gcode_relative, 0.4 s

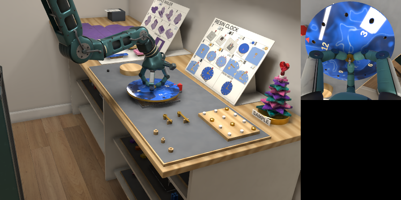R 490 133 891, 0 0 -100, -100 -4 0, 20, tips 0 -20 136, 14 8 136, -16 9 136. Base. Camera 9 -1034 1467, 34 83 -45, 93 -36 4

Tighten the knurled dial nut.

G91 G1 X0.1 Y0.9 Z-0.4 A-0.1 B0.3 C-34.7 S4.9
